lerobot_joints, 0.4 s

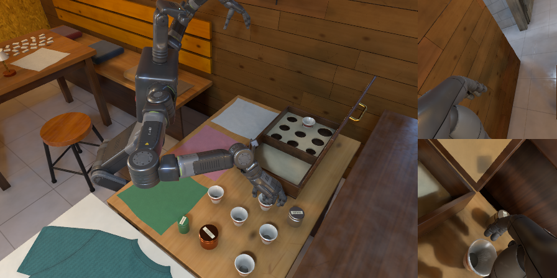R joints 102 98 -94 109 -115 60 -136, 432 -542 55, 0 0 -100, 90 -43 0, 72, tips 15 3 125, 24 90 125, 7 90 125, -10 41 66, -21 39 60. L joints 148 67 -92 108 98 -98 41, 419 319 352, 0 0 -100, -100 0 0, 96, tips 15 12 123, 21 -106 124, 4 -106 125, -13 -107 122, -28 -104 102. Torso joints 188. Base. Camera 210 -1150 899, 2 75 -67, 100 -5 -2
{"right_j1.pos": 101.9, "right_j2.pos": 97.6, "right_j3.pos": -94.2, "right_j4.pos": 108.9, "right_j5.pos": -115.4, "right_j6.pos": 60.3, "right_j7.pos": -136.2, "right_grip.pos": 75, "right_thumb_x.pos": 15.3, "right_thumb_y.pos": 3.1, "right_thumb_z.pos": 124.6, "right_index_x.pos": 23.7, "right_index_y.pos": 90.3, "right_index_z.pos": 125.4, "right_middle_x.pos": 6.9, "right_middle_y.pos": 90.5, "right_middle_z.pos": 124.9, "right_ring_x.pos": -9.8, "right_ring_y.pos": 40.5, "right_ring_z.pos": 66.3, "right_little_x.pos": -21.0, "right_little_y.pos": 38.8, "right_little_z.pos": 59.9, "left_j1.pos": 148.4, "left_j2.pos": 67.2, "left_j3.pos": -92.0, "left_j4.pos": 108.1, "left_j5.pos": 97.6, "left_j6.pos": -97.5, "left_j7.pos": 41.4, "left_grip.pos": 100, "left_thumb_x.pos": 15.0, "left_thumb_y.pos": 12.0, "left_thumb_z.pos": 123.1, "left_index_x.pos": 21.1, "left_index_y.pos": -105.7, "left_index_z.pos": 124.2, "left_middle_x.pos": 4.0, "left_middle_y.pos": -106.2, "left_middle_z.pos": 125.3, "left_ring_x.pos": -12.5, "left_ring_y.pos": -106.9, "left_ring_z.pos": 121.5, "left_little_x.pos": -28.1, "left_little_y.pos": -104.4, "left_little_z.pos": 102.2, "t1.pos": 187.8, "forward.pos": 0.0, "left.pos": 0.0, "turn_left.pos": 0.0}

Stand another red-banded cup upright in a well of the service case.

{"right_j1.pos": 101.3, "right_j2.pos": 97.6, "right_j3.pos": -95.1, "right_j4.pos": 108.8, "right_j5.pos": -116.0, "right_j6.pos": 59.0, "right_j7.pos": -135.7, "right_grip.pos": 74, "right_thumb_x.pos": 15.3, "right_thumb_y.pos": 4.2, "right_thumb_z.pos": 124.6, "right_index_x.pos": 23.7, "right_index_y.pos": 88.8, "right_index_z.pos": 125.4, "right_middle_x.pos": 6.4, "right_middle_y.pos": 89.1, "right_middle_z.pos": 125.4, "right_ring_x.pos": -9.9, "right_ring_y.pos": 40.4, "right_ring_z.pos": 65.4, "right_little_x.pos": -20.7, "right_little_y.pos": 38.7, "right_little_z.pos": 59.9, "left_j1.pos": 148.5, "left_j2.pos": 67.2, "left_j3.pos": -91.9, "left_j4.pos": 108.0, "left_j5.pos": 97.7, "left_j6.pos": -97.6, "left_j7.pos": 41.4, "left_grip.pos": 100, "left_thumb_x.pos": 15.0, "left_thumb_y.pos": 12.0, "left_thumb_z.pos": 123.1, "left_index_x.pos": 21.1, "left_index_y.pos": -105.7, "left_index_z.pos": 124.2, "left_middle_x.pos": 4.0, "left_middle_y.pos": -106.2, "left_middle_z.pos": 125.3, "left_ring_x.pos": -12.5, "left_ring_y.pos": -106.9, "left_ring_z.pos": 121.5, "left_little_x.pos": -28.1, "left_little_y.pos": -104.4, "left_little_z.pos": 102.2, "t1.pos": 187.0, "forward.pos": -0.2, "left.pos": 0.1, "turn_left.pos": 0.0}
